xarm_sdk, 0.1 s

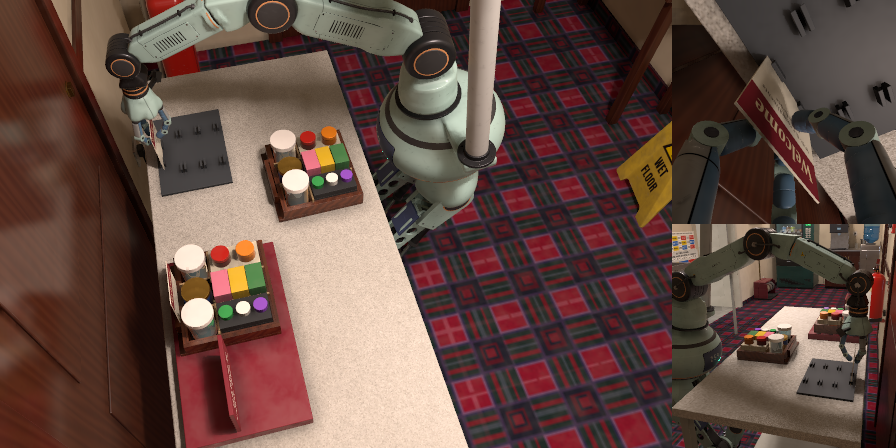R 639 -73 91, 1 0 -100, -50 87 0, 15, tips 0 -14 147, 14 8 147, -14 8 147. Base. Camera 432 1053 1260, -13 -54 -83, -97 23 0
arm.set_servo_cartesian([638.6, -72.5, 90.7, -179.8, 0.3, -150.2])
arm.set_gripper_position(90)
arm.move_thumb(0.0, -14.3, 146.8)
arm.move_index(13.6, 8.2, 146.7)
arm.move_middle(-14.2, 8.3, 146.6)
base.move(0.0, 0.0, 0.0)

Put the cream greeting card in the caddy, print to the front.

arm.set_gripper_position(37)
arm.move_thumb(0.0, -9.3, 146.8)
arm.move_index(9.1, 5.1, 146.8)
arm.move_middle(-10.2, 5.3, 146.7)
